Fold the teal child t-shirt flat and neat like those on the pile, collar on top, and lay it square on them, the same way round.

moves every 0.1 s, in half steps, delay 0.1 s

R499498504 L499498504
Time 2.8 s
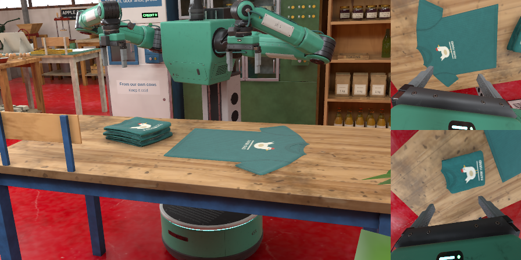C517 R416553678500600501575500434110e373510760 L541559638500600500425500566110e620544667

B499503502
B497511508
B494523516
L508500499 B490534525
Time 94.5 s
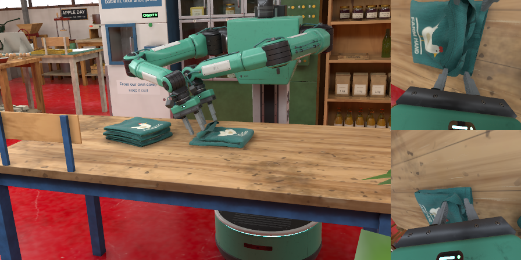C517 R496617646536593491412537531040e430558732 L509617678529594479411534531040e575544653

R476492511504500515500e499480496 L476492511504500515500
R476490511506500515500 L474490510506500517500
R474486510506500515500 L474488512506500517500
R476486511506500517500 L476486511506500517500
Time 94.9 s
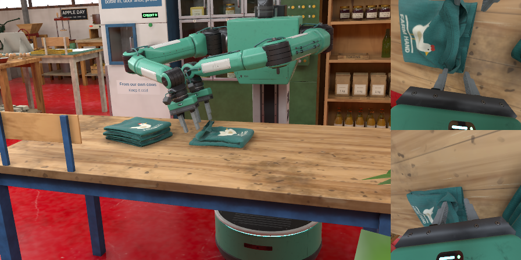C517 R490616648527596494409527532040e429554731 L503616680518597483408523532040e576544652

R478484511506500517500 L478484509506500515500
R483480508506500517500 L483482508506500515500
R485478506506500517500 L487478506504500515500
R489476504506500517500 L491478505504500513500
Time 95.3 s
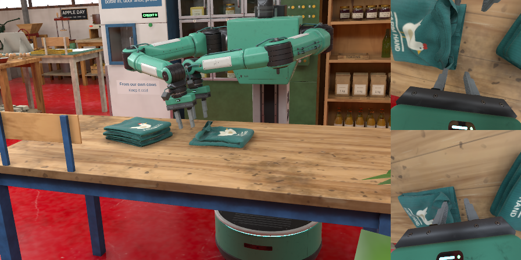C517 R486612650515599498407515533040e429550730 L499612682508599486406512533040e577544651

R493478505506500515500 L491476505504500511500
R495478505504500513500 L493478505502500510500
R497480504503500509500 L495480503503500509500e509490493
R500486502 L500486502501500504500
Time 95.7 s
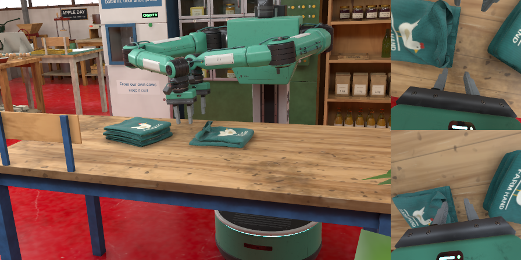C517 R484608650506600501406505533040e430547728 L497608683500599489406504533040e579543649

R502494500502500502500
hold
hold
R502498502
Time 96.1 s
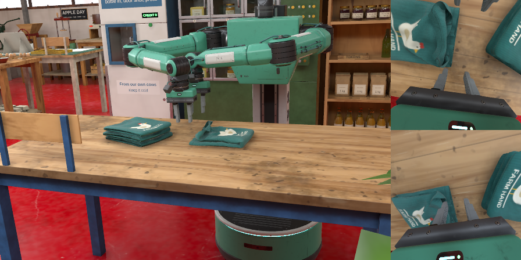C517 R484608650505600502406504533040e430547727 L497608683500599489406504533040e580542649

R506498501500500500524 L506498499500500500524
R519496497 L517496494
R533494493500500498500 L528494488498500498500
R544492490501500496500 L537494483496500497500
R550494489501500494500 L543494482497500495500
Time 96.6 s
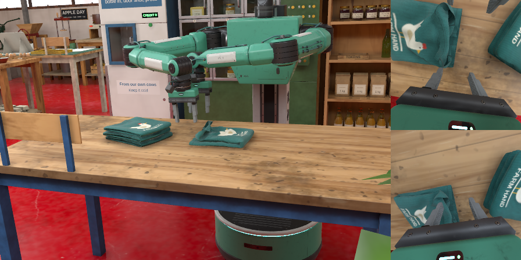C517 R488607649506600502406505533064e432547723 L500607681501599488406505533064e583541647

R552494490499500492500 L545494480497500495500
R556496488499500492500 L548496479495500493500
R561496487501500492500 L552496477495500493500
R565498485501500492500e526502459 L554498476495500493500e533486481
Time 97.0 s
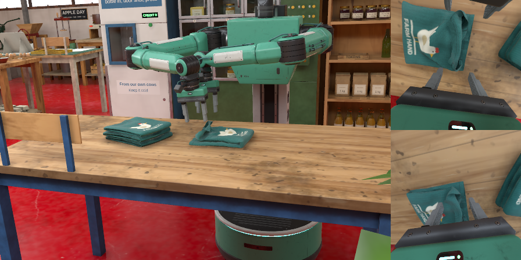C517 R499606646511599503406510533064e436549717 L510606676505599485406510533064e589540643

R569498484501500490500 L559500472495500493500
R573500485501498490500 L561500473493500491500
R573502485501498490500 L561502473493500491500
R571504484499500490500 L559506472495500491500
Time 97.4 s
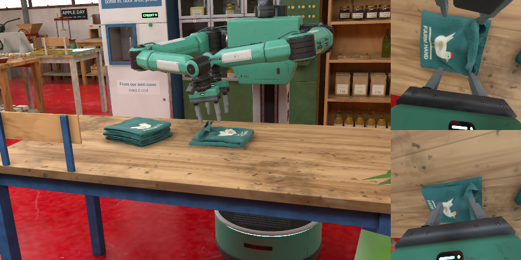C517 R513607643518598504407516532064e442550709 L521607671510598481407516532064e597537639

R561508487499500492500 L550510477497500493500
R546512491501500494500 L539512485497500495500
R529516494 L524518491
R517524496 L512526498
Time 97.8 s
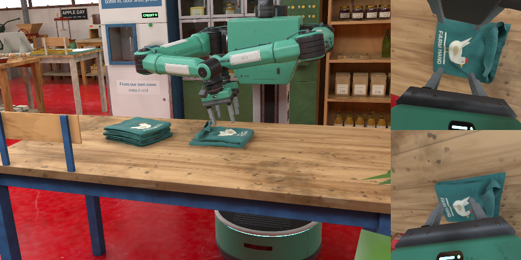C517 R524609640523597505408520533064e447553704 L530609666514597479408520532064e603538636

R508534499 L508534499e502516498
R502534500 L502532500
R493520503 L495518503
R487506506 L489506508
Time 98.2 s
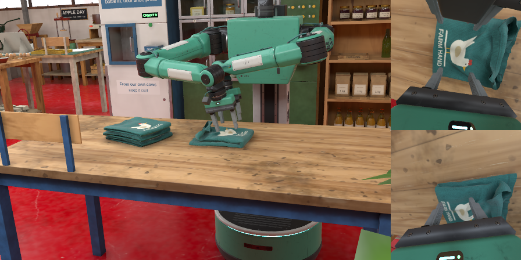C517 R525615640523597505408521533064e447556704 L531616666514597479408521532064e602541636

R482498510 L484498510
R480498509 L482498510
R476500509 L482498510
R474500508 L480500509
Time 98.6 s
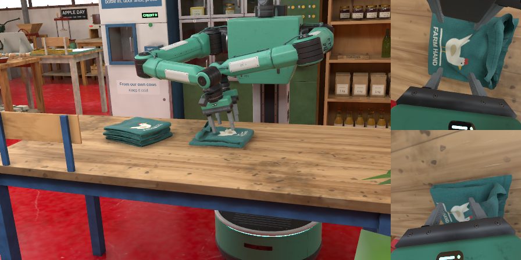C517 R521616641523597504408521533064e445556707 L528616667514597479408521532064e599541638

R474500508 L480500511
R474500508 L478502513
R473502508 L478502513
R473502508 L478502513
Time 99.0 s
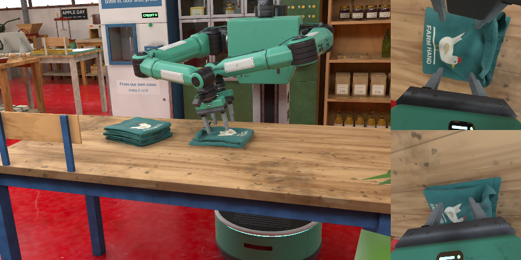C517 R515616642523597505408521533064e441556711 L523617670514597479408521532064e594543640

R473502508 L480502513
R475500506 L480502515
R475502506498500502500 L480504513502500502500
R473504506 L480506515
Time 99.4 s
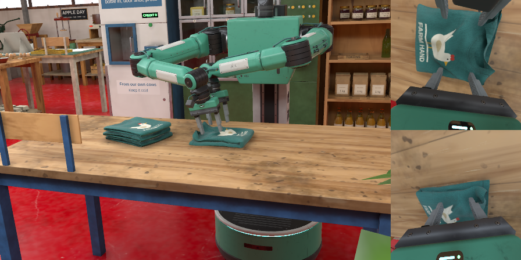C517 R509617644523597504408521532064e439556715 L518617672514597479408521532064e590544643

R473506504497500504500 L480506513504500503500e487504508
R475506502497500506500 L480504513504500503500
R477506503497502506500 L482504512504500503500
R479506503497502506500 L484508512503500505500
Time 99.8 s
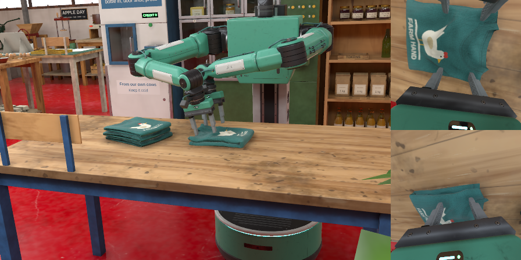C517 R503619644521598502407519532064e437556718 L513619675513597481407519532064e586545645

R479506503497500508500 L486506512503500505500
R483506504497500508500 L486506510503500505500
R485506504497500506500 L489504508503500505500
R487506504497502506500 L489504508505500505500
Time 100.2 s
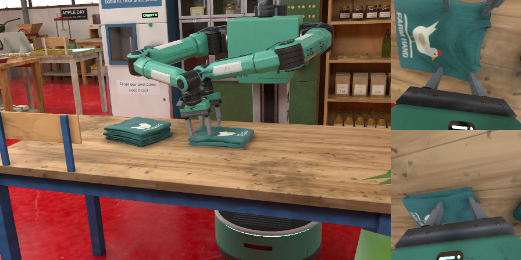C517 R499620645516599500407515533064e435555720 L510621676510598484407515533064e585547646

R489504504499502506500 L491504507
R493502503499500506500 L493504505504500503500
hold
hold
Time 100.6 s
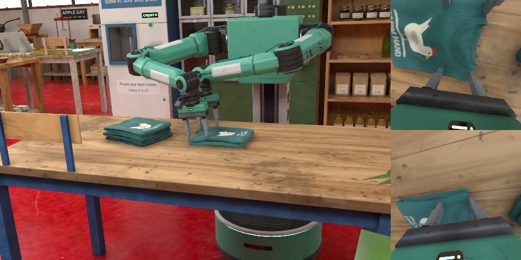C517 R497622645513599499406512533064e435555720 L508622678508599486406512533064e585549646

R502498502
hold
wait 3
R504502501 L504502501
R504510499500500502500 L504510501499498504500
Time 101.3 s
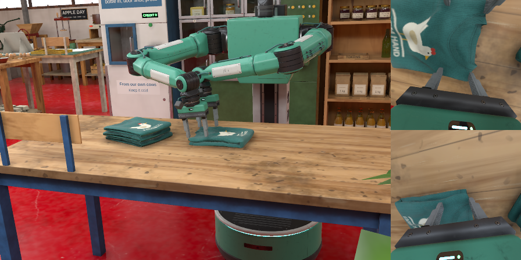C517 R497622645512599499406512533064e435555720 L508622677508599487406512533064e585549646

R506520499501500504500 L506518499
R508524499501500504500 L506522499501500506500
R508524499501500506500 L506522499501500506500
R506522499 L506522499501500506500
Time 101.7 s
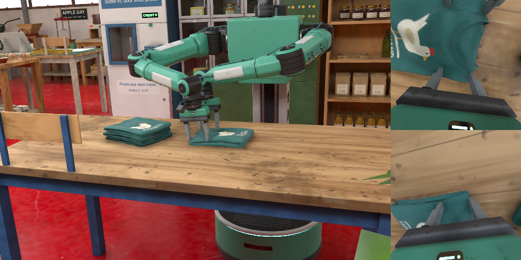C517 R498627645509600500406509533064e437557718 L509627677504599487406509532064e587552645

R506518499501500504500 L506518499
R504514501502500502497 L504512499
R502510500502500500509 L504510499
R502506500 L504506499
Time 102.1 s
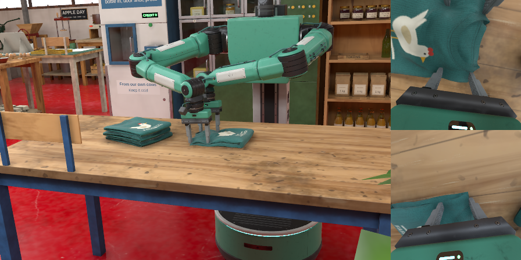C517 R498628645507600501406506533063e438557717 L509628677502599487406506533064e588553644

L504506499500500498500
R502504502 L504506501
L504504501
hold
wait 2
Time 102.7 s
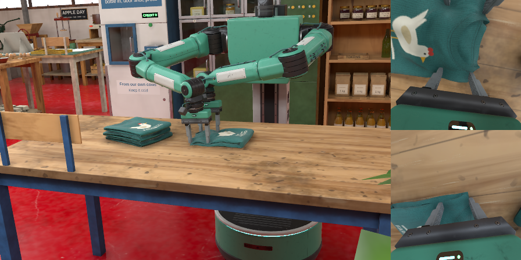C517 R498628645507600501406506533063e438557717 L509628677502599487406506533064e589553644

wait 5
R504504501 L506504499
R504504501498500498492 L506504499500500498492
R506504501 L506504499
R506504501500500500490 L506504499500500498495
R506504501500500500496 L509504497
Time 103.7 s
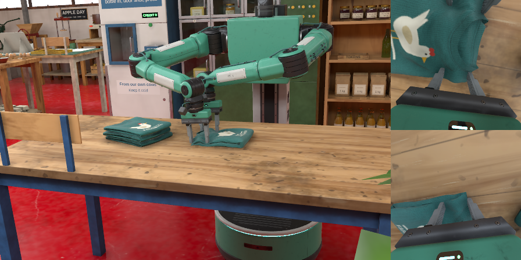C517 R498628645508600500406507533050e438558717 L509628677502599488406506533052e589553644

R506504501500500500497 L509504497500500500494
R506504501 L509504497
R508504499500500498490 L508504499498500498495
R506504499500500498493 L508504499
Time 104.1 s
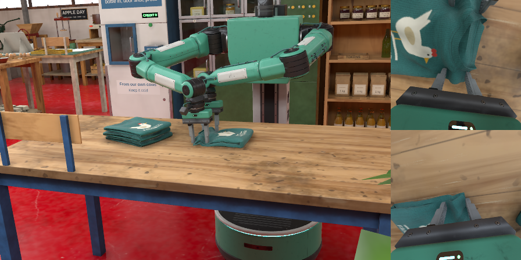C517 R499628644507600500406507533040e438558716 L510628676502599488406506533042e590553643

R506504501500500500497 L506504499500500500494
R506504501 L509504497
R508504499500500500492 L509504497500500500494
hold
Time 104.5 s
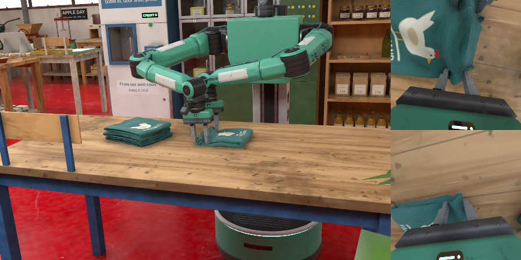C517 R500628644508600500406507533036e439558716 L511628676502599488406506533036e591553643

R506504501500500500496 L506504499500500498494
R506504501 L508504499
R506504499500500500493 L508506499500500500494
R508504499 L508504499
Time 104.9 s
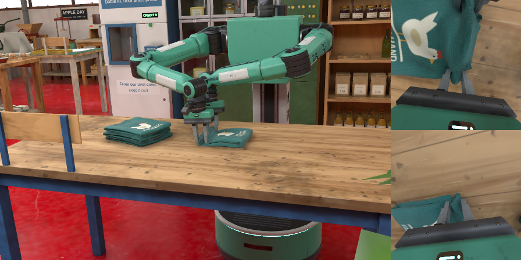C517 R501628644508600500406507533022e439558715 L512628676503599487406507533022e591553643

R506504499500500500490 L506504499500500500490
R506504501500500500490 L506504499500498500490
R504504501500500500493 L506506501500498500493
R504504501500500502493 L506506501502500500493
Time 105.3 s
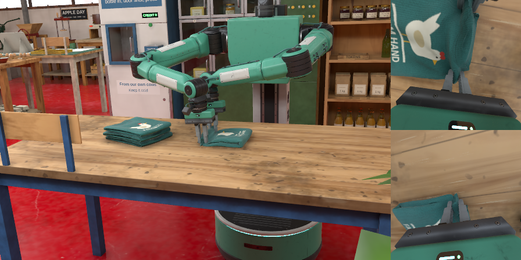C517 R502627644508600501406508533012e439558715 L513628675502599487406507532012e592553642

R502504500500500502494 L504504501502500498494
R502504500500500500494 L504504501500500498494
R500504500500500500495 L504506503500500500494
hold
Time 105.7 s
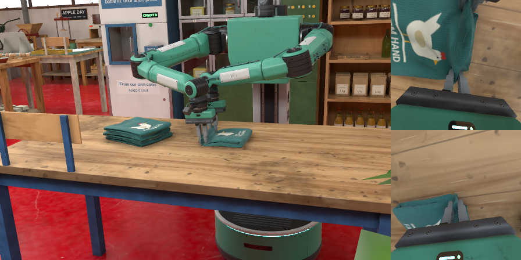C517 R502627644508600501406508533011e440558714 L513628675503599487406507532011e592553642

L504504501
hold
hold
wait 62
R502498500 L504498501
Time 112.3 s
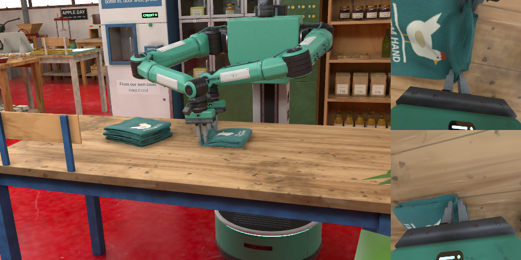C517 R502627643508600501406507533011e440558714 L513628675502599487406507533011e592553642

R502490500 L504490501500500498500
R502482500 L506482501
R504474501500500502500 L506476503
R504470501 L506472501
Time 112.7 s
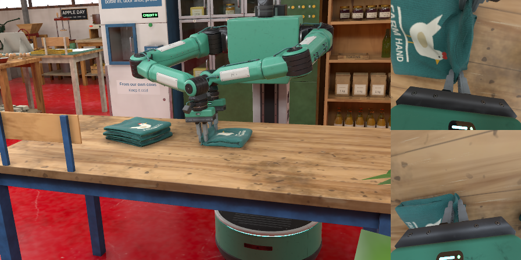C517 R502625643508600501406507533011e439557714 L514625675503599487406508533011e592551642

R506470499 L504470501
R504468499 L504468501
R504466501 L504466501
R504464503 L504464501
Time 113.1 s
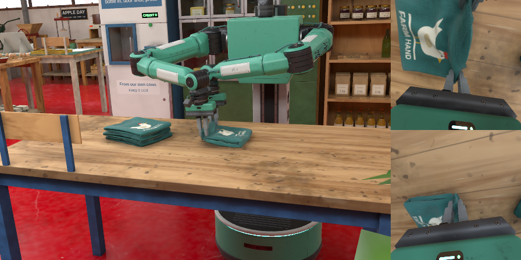C517 R503618643507600501406507533011e439554714 L514618675503599487406507533011e593548641

R504464503 L502464500
R502462500 L502462500
R502460498 L502462498
R502460498 L502460498
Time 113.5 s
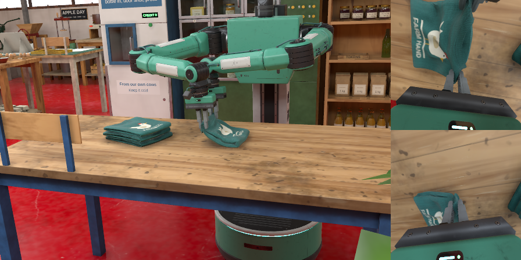C517 R503611643507600501406507533011e439551714 L514611675503599487406507533011e594544641

R502462498 L502462498
R502474498 L502474500
hold
hold
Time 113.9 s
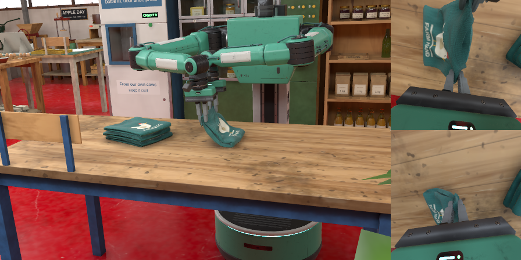C517 R503606642507600501406507533011e439549713 L514606675503599487406507533011e594542640

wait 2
R504496503 L504496501
R502480500 L502480498e503486496
R502462498e500498498 L503462496500502502500e504474499
R501452496e501480496 L501452496
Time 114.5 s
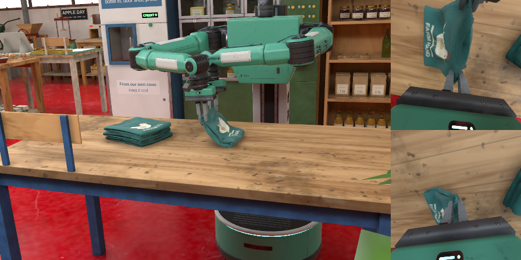C517 R503604642507600501406507533011e439548713 L514604674503599487406507533011e594539640

R501454496e503470492 L501454496
R501456496 L501458494
R501460496 L501460494
R497458493 L497458493
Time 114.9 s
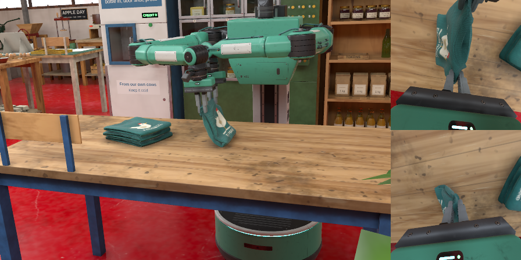C517 R502595641507600501406507533011e439543712 L514595673503599487406507533011e595535640

R497458493 L497458495
R493458493 L495460495
R491460495 L491460493
R491462495 L489462492
